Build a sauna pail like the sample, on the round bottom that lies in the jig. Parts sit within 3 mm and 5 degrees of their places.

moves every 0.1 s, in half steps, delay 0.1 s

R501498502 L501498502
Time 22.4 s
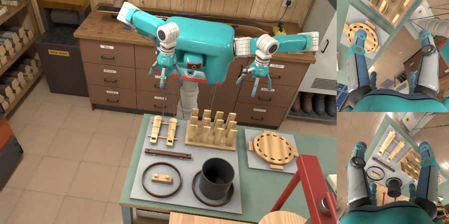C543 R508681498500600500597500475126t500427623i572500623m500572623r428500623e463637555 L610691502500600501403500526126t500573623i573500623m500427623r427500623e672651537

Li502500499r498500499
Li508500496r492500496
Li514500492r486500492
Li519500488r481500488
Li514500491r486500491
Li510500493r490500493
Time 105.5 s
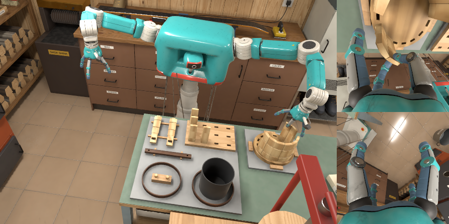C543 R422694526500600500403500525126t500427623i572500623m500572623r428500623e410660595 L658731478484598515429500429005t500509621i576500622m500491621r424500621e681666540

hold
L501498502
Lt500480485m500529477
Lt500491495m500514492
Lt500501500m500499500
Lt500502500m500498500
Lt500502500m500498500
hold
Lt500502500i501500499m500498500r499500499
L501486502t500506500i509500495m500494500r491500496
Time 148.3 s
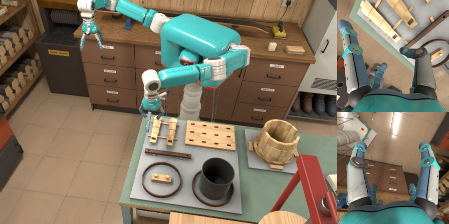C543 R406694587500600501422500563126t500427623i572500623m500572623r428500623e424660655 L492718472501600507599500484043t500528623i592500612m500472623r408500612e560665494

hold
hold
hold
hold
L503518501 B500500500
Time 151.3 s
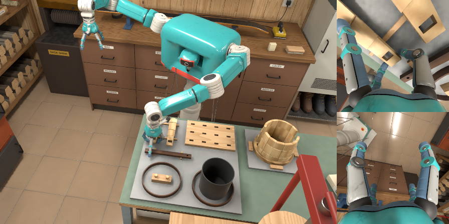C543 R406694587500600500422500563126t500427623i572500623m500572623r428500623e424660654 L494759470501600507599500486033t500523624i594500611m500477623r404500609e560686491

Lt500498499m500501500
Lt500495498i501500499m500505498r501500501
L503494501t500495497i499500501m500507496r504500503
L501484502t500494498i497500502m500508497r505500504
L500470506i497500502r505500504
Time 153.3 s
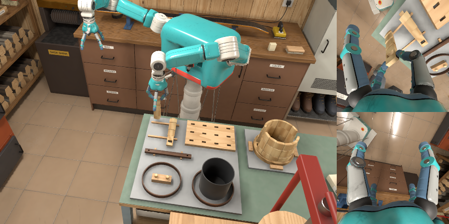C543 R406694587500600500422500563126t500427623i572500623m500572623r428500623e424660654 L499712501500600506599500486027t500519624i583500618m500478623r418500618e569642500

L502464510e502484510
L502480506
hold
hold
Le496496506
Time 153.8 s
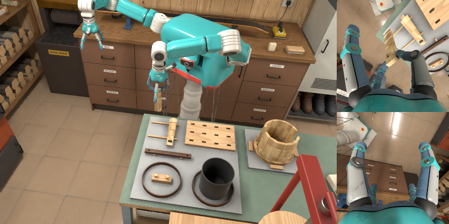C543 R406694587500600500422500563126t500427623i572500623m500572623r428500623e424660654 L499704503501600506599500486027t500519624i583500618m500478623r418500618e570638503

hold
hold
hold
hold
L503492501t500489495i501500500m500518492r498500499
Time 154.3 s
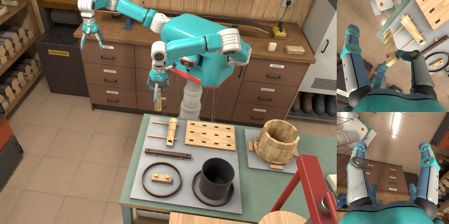C543 R406694587500600500422500563126t500427623i572500623m500572623r428500623e424660654 L499704503501600506599500486027t500519624i583500618m500478623r418500618e570637503

L506486500t500479488i500500501m500530482r499500499
L516478498500502500500t500472481i497500502m500538472r502500501
L532472494500506500500i498500501r505500503
L555466488498510501500r505500503
L578466481498514501500i498500501r505500503
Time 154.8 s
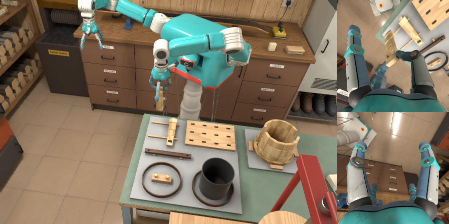C543 R406694587500600500422500563126t500427623i572500623m500572623r428500623e424660654 L502700502501600507599500484024t500517623i582500619m500479623r419500619e574635503

L596470476497518499500i497500502
L607472472497522499500
L612472473496526501500
L614474474496528501500
L614474474496530500500
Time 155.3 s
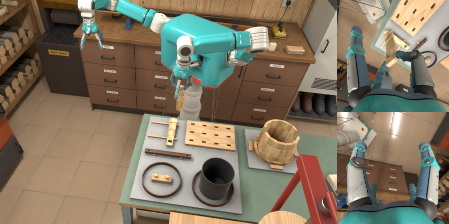C543 R406694587500600500422500563126t500427623i572500623m500572623r428500623e424660654 L528692495501600504594501466024t500517623i580500621m500479623r423500622e600631498

L612472474496530500500t500474483i501500499m500538472
L613472476496532501500e608522508
L613474476496534501500
L615474476496534500500i498500501
L613474476496536500500
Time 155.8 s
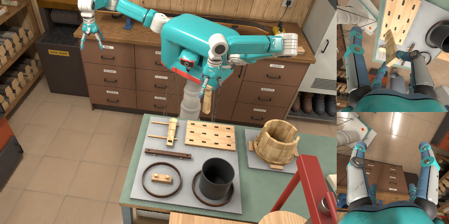C543 R406694587500600500422500563126t500427623i572500623m500572623r428500623e424660654 L559686488500600500580501440024t500517623i580500620m500479623r424500622e631637499

L614474478496536501500
L614474478499536503500
L616474477498536501500
L607476478496532501500
L572484486498522501500
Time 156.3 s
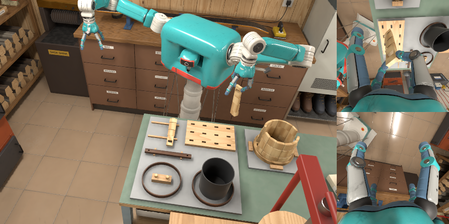C543 R406694587500600500422500563126t500427623i572500623m500572623r428500623e424660654 L590679482497600498555500416024t500517623i578500621m500479623r424500622e655653505

L536492493500512500500
L518494497500506500500
L515494499499504498500
L516494498499504498500
L516494496500504500500
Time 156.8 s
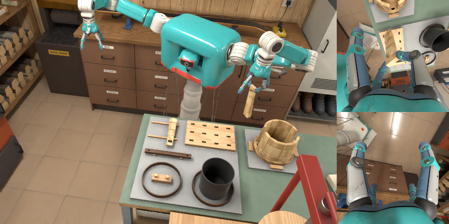C543 R406694587500600500422500563126t500427623i572500623m500572623r428500623e424660654 L601677479496600498544500410024t500517623i578500621m500479623r424500622e661659508

L516494496501504502500
L518494497498504501500
L520494497498506501500e509504512
L518494497e508496516
L518494497500506500500e508494516
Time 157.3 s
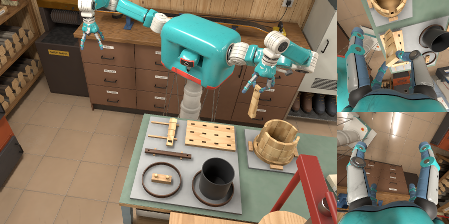C543 R406694587500600500422500563126t500427623i572500623m500572623r428500623e424660654 L606676478495600497540499408024t500517623i578500621m500479623r424500622e663660510

L521492498e509494518
L521490498499508498500e512494519
L536488495498512501500e514492525
L572482486499520503500e526490546
L601478479499528503500e529486560
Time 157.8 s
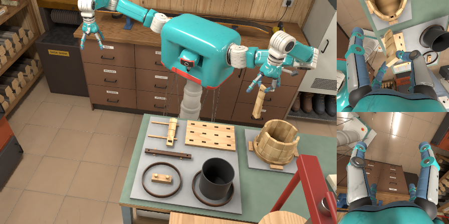C543 R406694587500600500422500563126t500427623i572500623m500572623r428500623e424660654 L612675476495600498534500406024t500517623i578500621m500479623r424500622e665659514

L615476476499530503500e520478559
L615476476499530503500e511474551
L612478474498530501500e503472537
L610484473498528501500e497472525
L609498471499524503500e491474516
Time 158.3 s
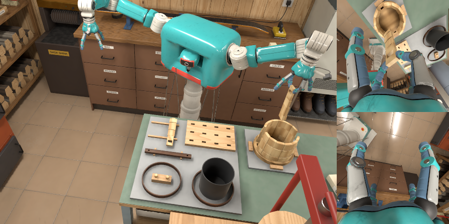C543 R406694587500600500422500563126t500427623i572500623m500572623r428500623e424660654 L641670470491600499508500400024t500517623i578500621m500479623r424500622e670653528

L601516472500522500500e488476509
L587538475500520500500e491484505
L568560481498518501500
L544582486498512501500
L520594490500508500500
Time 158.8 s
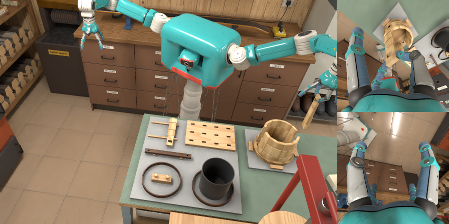C543 R406694587500600500422500563126t500427623i572500623m500572623r428500623e424660654 L666678462488599501489499401024t500517623i578500621m500479623r424500622e668649531

L503596497
L490586502
L488568502
L490548502
L494526500
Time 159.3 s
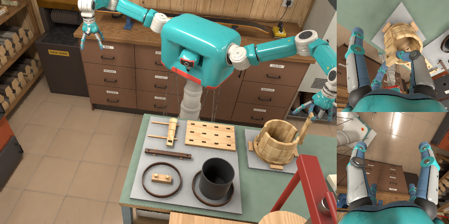C543 R406694587500600500422500563126t500427623i572500623m500572623r428500623e424660654 L667702461488599501485499401024t500517623i578500621m500479623r424500622e670650534

L496510501
Li499500500m500538471
L501500502
hold
Li498500500
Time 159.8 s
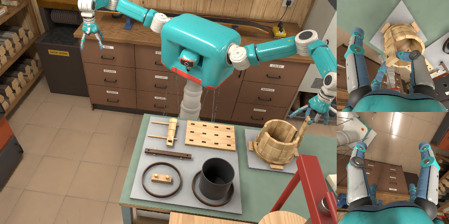C543 R406694587500600500422500563126t500427623i572500623m500572623r428500623e424660654 L666706462488599501486499401024t500517623i577500621m500479623r424500622e670651534

L500496500
hold
hold
L496502501
L493506503
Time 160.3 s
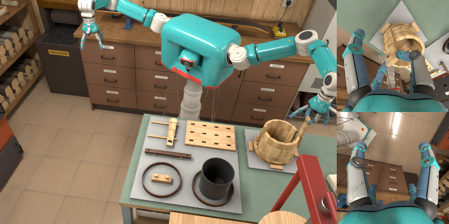C543 R406694587500600500422500563126t500427623i572500623m500572623r428500623e424660654 L666706462488599501486499401024t500517623i575500622m500479623r424500622e670651534

L491508504
L488510502
L490508502
L492506501
L494504502
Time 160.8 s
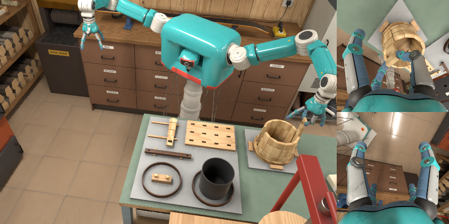C543 R406694587500600500422500563126t500427623i572500623m500572623r428500623e424660654 L663709462488599501486499401024t500517623i575500621m500479623r424500622e670650534

hold
hold
hold
hold
L501500502
L501504502
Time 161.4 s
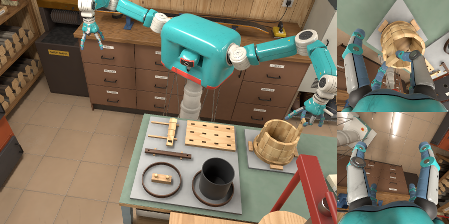C543 R406694587500600500422500563126t500427623i572500623m500572623r428500623e424660654 L662710462488599501486499401024t500517623i575500621m500479623r424500622e670650534

L501508502
L501510502
L501510502
L500508500
L500508500
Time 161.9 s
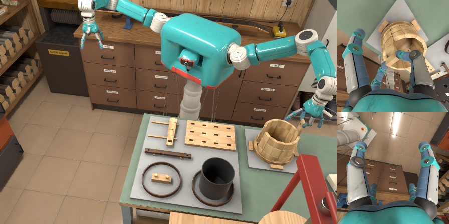C543 R406694587500600500422500563126t500427623i572500623m500572623r428500623e424660654 L662712462488599501486499401024t500517623i575500621m500479623r424500622e670650534

L503512501
L503498501
hold
hold
hold
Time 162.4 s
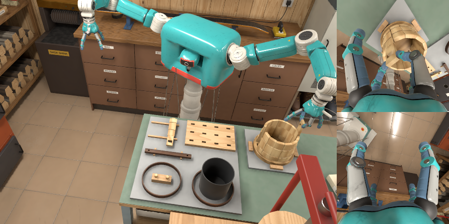C543 R406694587500600500422500563126t500427623i572500623m500572623r428500623e424660654 L662713462488599501486499401024t500517623i575500621m500480622r424500622e670650534

L500498500
hold
L502496499
L501490502
L501486502
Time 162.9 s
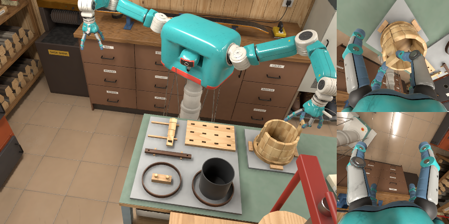C543 R406694587500600500422500563126t500427623i572500623m500572623r428500623e424660654 L662712462488599501486499401024t500517623i575500621m500480622r424500622e670650534

L501484502
L500486500
hold
L500496500
hold
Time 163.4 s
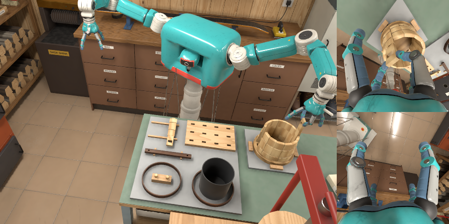C543 R406694587500600500422500563126t500427623i572500623m500572623r428500623e424660654 L662710462488599501486499401024t500517623i575500621m500480622r424500622e670650534

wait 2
L501500502
L503504501
L504506500
L502508499
L502510499
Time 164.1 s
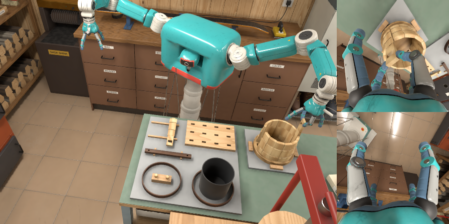C543 R406694587500600500422500563126t500427623i572500623m500572623r428500623e424660654 L662711462488599501486499401024t500517623i575500621m500480622r424500622e670650534

L500510500
L501508502
L501510502
L502498499
L502496499
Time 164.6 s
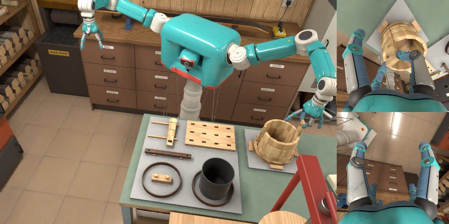C543 R406694587500600500422500563126t500427623i572500623m500572623r428500623e424660654 L662713462488599501486499401024t500517623i575500621m500480622r424500622e670650534

hold
hold
hold
hold
L501492502
L501486502
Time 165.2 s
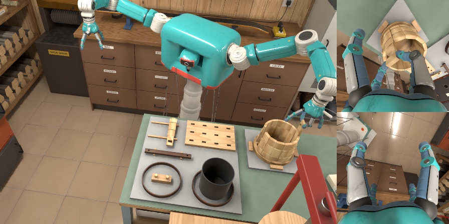C543 R406694587500600500422500563126t500427623i572500623m500572623r428500623e424660654 L662713462488599501486499401024t500517623i575500621m500480622r424500622e670650534

L501484502
L500486500
L502490499
hold
hold
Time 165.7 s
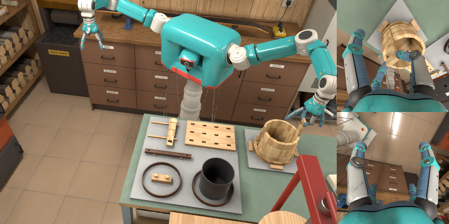C543 R406694587500600500422500563126t500427623i572500623m500572623r428500623e424660654 L663710462488599501486499401024t500517623i575500621m500480622r424500622e670650534

hold
hold
L498500501
L498504501
L500508500
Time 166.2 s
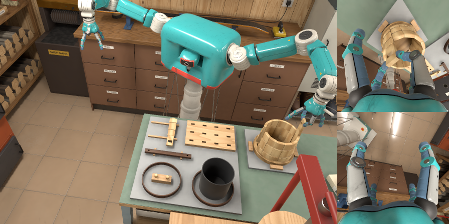C543 R406694587500600500422500563126t500427623i572500623m500572623r428500623e424660654 L662710462488599501486499401024t500517623i575500621m500480622r424500622e670650534

L500510500
L501510502500502500500
L501508502
L501508502
L500510500
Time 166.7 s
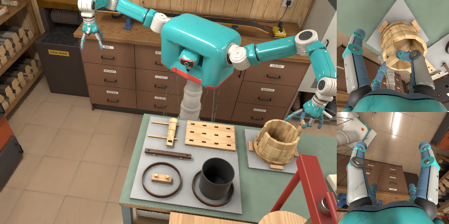C543 R406694587500600500422500563126t500427623i572500623m500572623r428500623e424660654 L662713462488599501485499401024t500517623i575500621m500480622r424500622e670650534

L502498499
hold
hold
hold
hold
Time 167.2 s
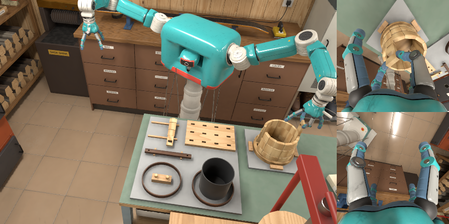C543 R406694587500600500422500563126t500427623i572500623m500572623r428500623e424660654 L662713462488599501485499401024t500517623i575500621m500480622r424500622e670650534

hold
L501492502
L501488502
L501484502
L501484502
L500488500
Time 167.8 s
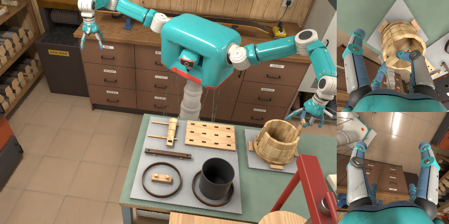C543 R406694587500600500422500563126t500427623i572500623m500572623r428500623e424660654 L662711462488599501485499401024t500517623i575500621m500480622r424500622e670650534

hold
hold
hold
hold
L501500502
L501506502498500501500
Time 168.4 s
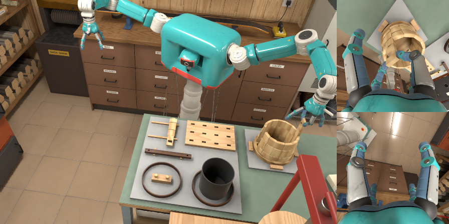C543 R406694587500600500422500563126t500427623i572500623m500572623r428500623e424660654 L662710462488599501485499401024t500517623i575500621m500480622r424500622e670650534

L501508502
L501508502498500501500
L501510502
L501510502
L500508500
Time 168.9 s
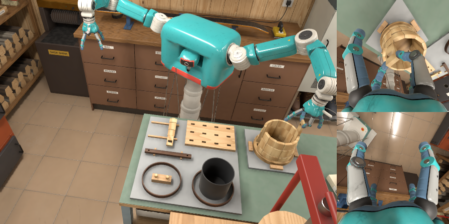C543 R406694587500600500422500563126t500427623i572500623m500572623r428500623e424660654 L662713462488599500485498401024t500517623i575500621m500480622r424500622e670650535

L500508500
L500510500
L501510502
L501506502
hold
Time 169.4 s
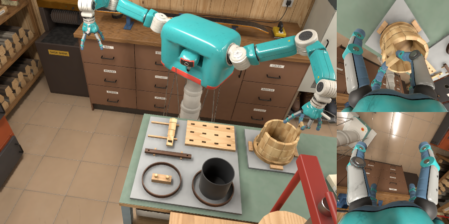C543 R406694587500600500422500563126t500427623i572500623m500572623r428500623e424660654 L662716462488599500485498401024t500517623i575500621m500480622r424500622e670650534

L502500499
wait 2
L501500502t500485492m500524487
Lt500499499m500503499
Lt500501500m500499500
Lt500502500m500497500
L500500500t500503500m500497500
Lm500497500
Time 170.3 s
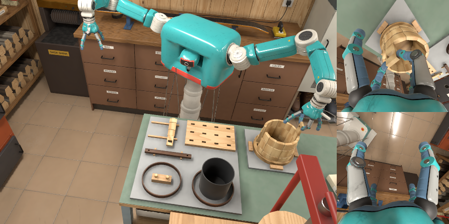C543 R406694587500600500422500563126t500427623i572500623m500572623r428500623e424660654 L662716462488599500485498401029t500520623i575500621m500478622r424500622e670650534

Lt500504500i505500498r495500498
Li513500494m500499500r489500494
L500490500i516500491r489500493
L500474500t500501500i513500492m500500501
L501452502i509500493r491500493
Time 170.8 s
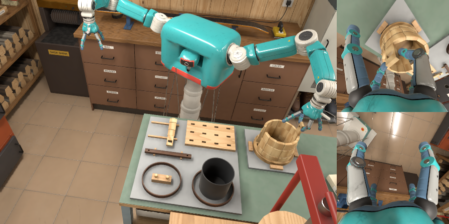C543 R406694587500600500422500563126t500427623i572500623m500572623r428500623e424660654 L662716462488599500485498401036t500525623i586500617m500475623r415500617e670650534

L501426502i506500495m500499500r491500493
L485418501500504500500t500504500m500497500
L452430503499512498500
L418460503499520498500i503500497e498504490
L396502503500526500500i503500497
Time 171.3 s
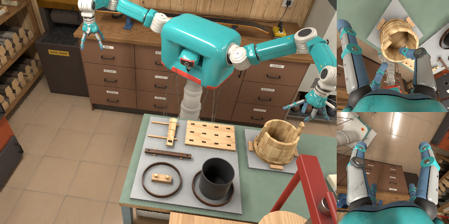C543 R406694587500600500422500563126t500427623i572500623m500572623r428500623e424660654 L657698462488599500481498402042t500528623i593500611m500473623r404500609e669648535

L387534502500530500500m500499500
L386544503502532499500
L384544504502534499500
L384542504500536500500
L384542504500538500500
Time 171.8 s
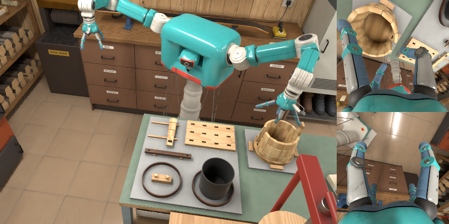C543 R406694587500600500422500563126t500427623i572500623m500572623r428500623e424660654 L627706463490599504454499411044t500529623i593500611m500471623r404500609e667652525

L384542504500540500500
L384542504500540500500
L384542504498542501500
L384542504498542501500e440560416
L384542505500542500500
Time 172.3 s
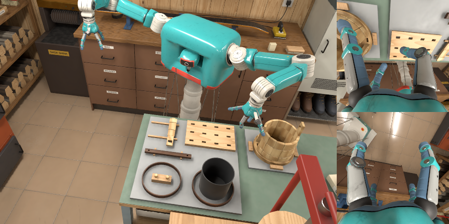C543 R406694587500600500422500563126t500427623i572500623m500572623r428500623e424660654 L595718464493600507424499435044t500529623i593500612m500471623r404500609e658666503

L384542505500542500500
L386544505499540498500
L386542503497540499500
L383542506498540501500
L383542506500538500500
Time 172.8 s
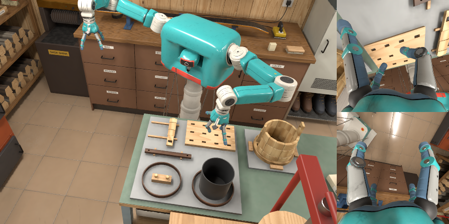C543 R406694587500600500422500563126t500427623i572500623m500572623r428500623e424660654 L563730465497600508405500470044t500529623i593500612m500471623r404500609e634682483

L384542505500534500500
L384542505498532501500
L385540507498530501500
L391540507498526501500
L404536507498520501500
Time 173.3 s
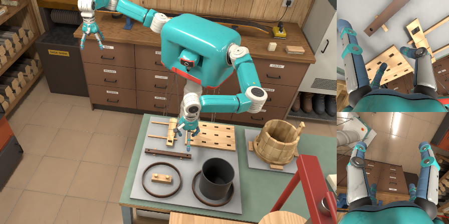C543 R406694587500600500422500563126t500427623i572500623m500572623r428500623e424660654 L531742466500600508400500502044t500529623i593500612m500471623r404500609e602693477

L429532504499514503500
L462532502499508503500
L488526502
L498512501500500500500
hold
